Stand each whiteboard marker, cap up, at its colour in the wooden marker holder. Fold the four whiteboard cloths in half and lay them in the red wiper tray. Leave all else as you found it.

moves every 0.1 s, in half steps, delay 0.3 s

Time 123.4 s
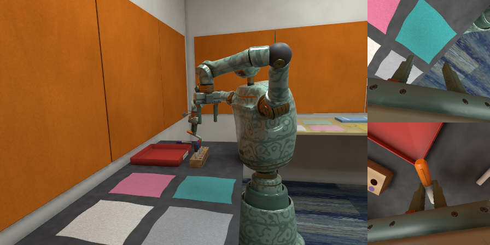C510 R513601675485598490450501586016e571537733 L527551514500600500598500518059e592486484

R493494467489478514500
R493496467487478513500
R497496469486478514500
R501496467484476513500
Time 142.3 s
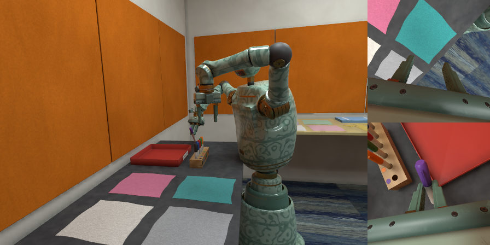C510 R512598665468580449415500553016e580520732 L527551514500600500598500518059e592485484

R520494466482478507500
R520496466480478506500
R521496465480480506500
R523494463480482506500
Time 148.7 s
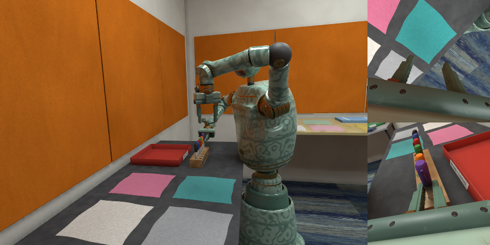C510 R528606638467538413406500535016e585548734 L527551514500600500598500518059e592485484

hold
hold
hold
R500498500
hold
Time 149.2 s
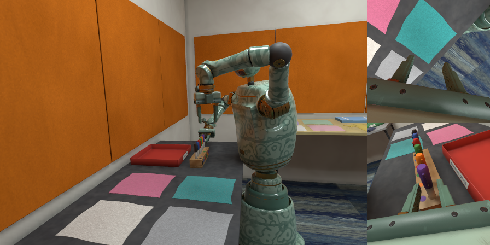C510 R528606638467538414407500536034e586548734 L527551514500600500598500518059e592485484

hold
R500500500
hold
hold
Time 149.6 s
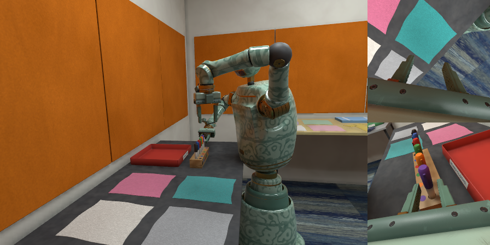C510 R528606639467538414407500536034e585548734 L527551514500600500598500518059e592485484

hold
hold
hold
hold
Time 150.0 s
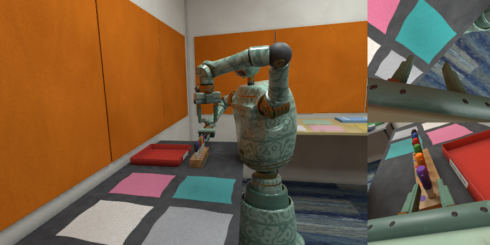C510 R528606639467538414407500536034e585548734 L527551514500600500598500518059e592485484

hold
hold
hold
hold
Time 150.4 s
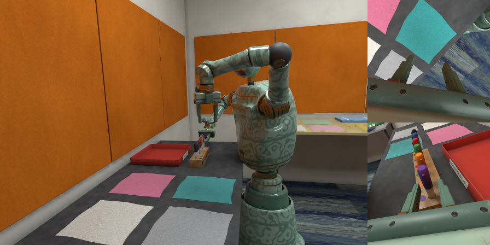C510 R528606639467538414407500536034e585548734 L527551514500600500598500518059e592485484

hold
hold
hold
R501496504
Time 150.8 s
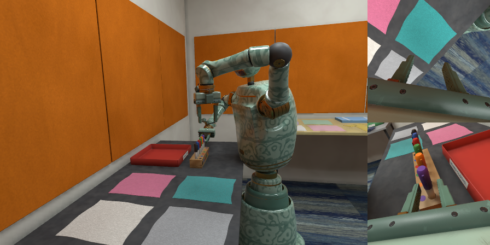C510 R528606639467538414407500536034e585548734 L527551514500600500598500518059e592485484

R504494510500498500500
R506490517501494499500
R506484525504490499500
R506478534507486499500
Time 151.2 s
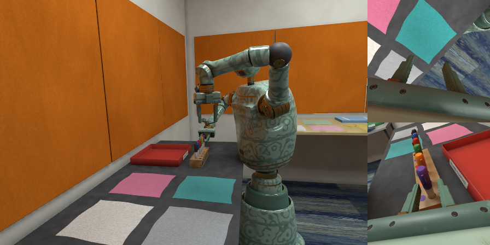C510 R528606639467538414407500536034e586547734 L527551514500600500598500518059e592485484

R506472537510482496504
R497472525516482496500
R486474511518482496503
R477476506520484497500
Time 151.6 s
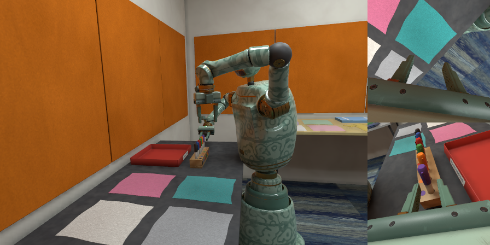C510 R529602644473541413404500529034e590543735 L527551514500600500598500518059e592485484

R472478506521488499503
R469480503521490499500
R467482504523490497500
R467484504523492497500
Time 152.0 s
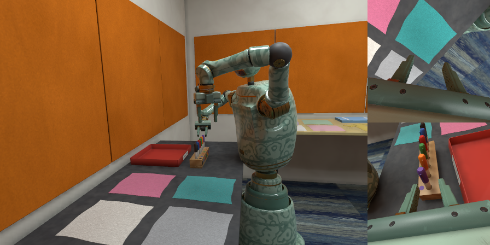C510 R526596648486553417401500516040e587538735 L527551514500600500598500518059e592485484

R469484503523492497505
R473484501524492499500
R477484500524494499500
R483484497523494500500
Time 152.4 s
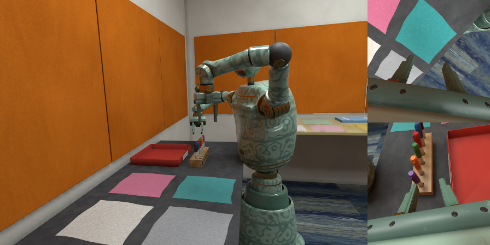C510 R519592649494567426400499508043e578539734 L527551514500600500598500518059e592485484

R490484493523492500504
R494486489524492499500
R496486484525494500500
R496486479524494501500
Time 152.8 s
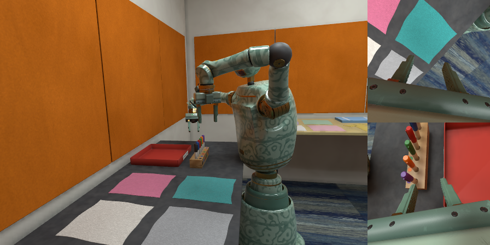C510 R514589649498578438400500503048e568540732 L527551514500600500598500518059e592485484

R493484473524492501503
R490484467524492501500
R490486462524494501500
R489488458523494503500e425480448
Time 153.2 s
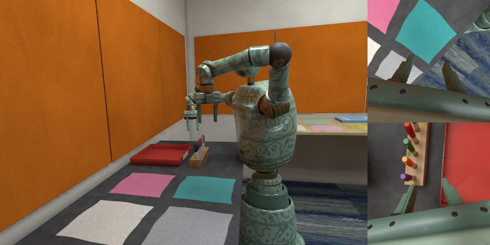C510 R513585646501589455400500497052e556541728 L527551514500600500598500518059e592485484

R489488455523492503503
R490486453523494503500
R489488452521494504500
R487490451520494503500
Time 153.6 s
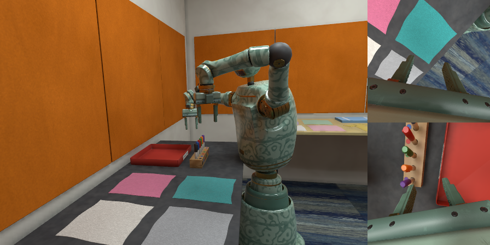C510 R510583637502596472400499491055e540539718 L527551514500600500598500518059e592485484

R487490453520494503500
R489492460517496503500
R493494470511498503500
R497494480507498501500
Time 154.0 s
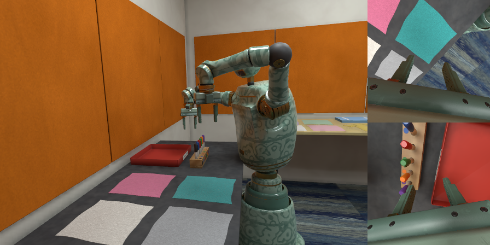C510 R508580627501599489401499486058e525532702 L527551514500600500598500518059e592486484

R499496487504498501500
hold
hold
hold
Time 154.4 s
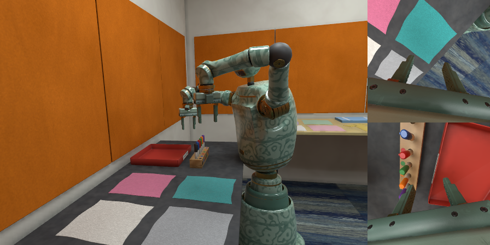C510 R506579620499600499401499484058e519528691 L527551514500600500598500518059e592486484

hold
R500500500 B500503498
B499509495
B499516492
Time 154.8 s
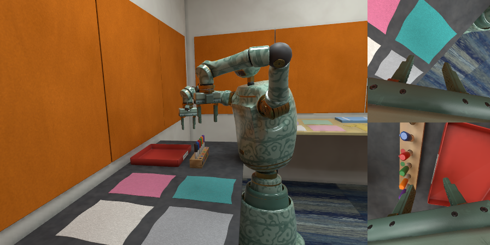C510 R506579619499600500401499483058e518527690 L527551514500600500598500518059e592486484

B498522489
B498527485
B497532482
B497538480
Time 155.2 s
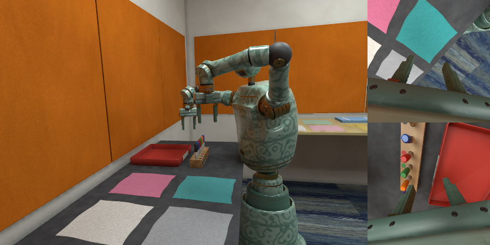C510 R507579617499600500401499484058e521527688 L527551512500600500599500517059e592486480

B497542478
B497546475
B497550473
B497553471
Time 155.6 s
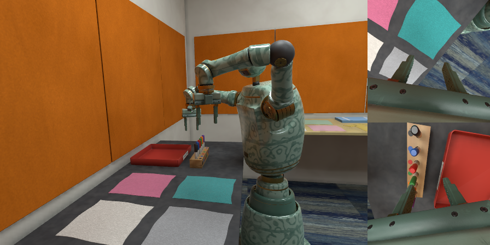C510 R511579609499600500401499490058e529527679 L526551503500600500599500511059e589486468

B496555470
B496556470
B496556470
B497557469
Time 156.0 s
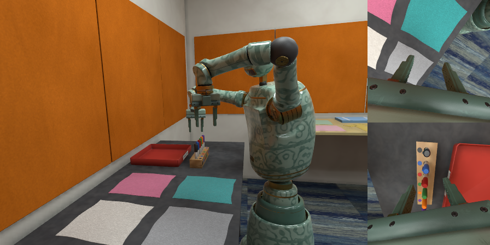C510 R517579597499600500400499498058e541527665 L523551490500600500600500503059e583486450

B497557470
B496556471
B496552472
B497550473
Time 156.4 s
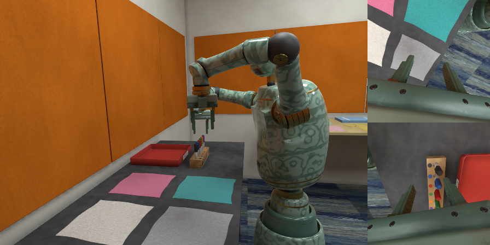C510 R523579582499600500400499508058e553527648 L519551475500600500600500494059e574486430

B497546475
B497542477
B497539479
B497533482
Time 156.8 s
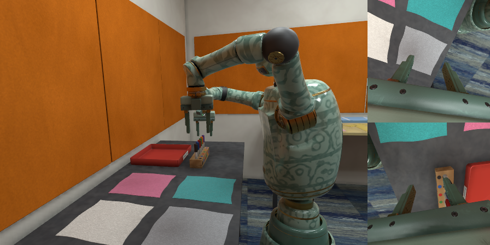C510 R527579567499600501401499516058e562527630 L513551461500600500599500485059e565486411

B498528485
B499522489
B499516492
B499509495
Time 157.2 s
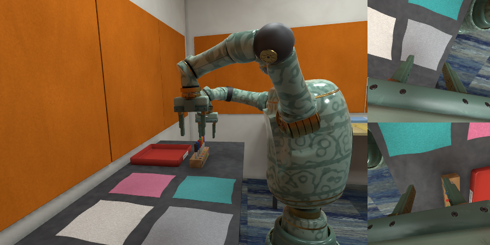C510 R529579556499600501403499523058e569527617 L508551452501600500598500478059e557486399

hold
hold
hold
hold
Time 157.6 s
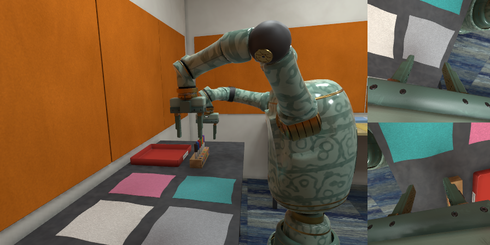C510 R530579552499600501403499525058e571527612 L506551447501600500597499476059e553486393

hold
hold
hold
L501498499
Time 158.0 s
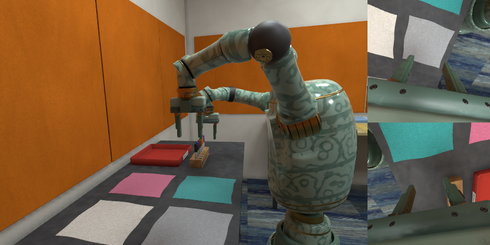C510 R530579552499600501403499525058e571527612 L506551448501600500597500476059e553486393

L500498489501496501500
L499498476503490503500
L497496463503484503500
L496496451506478503500
L498502439508474503500
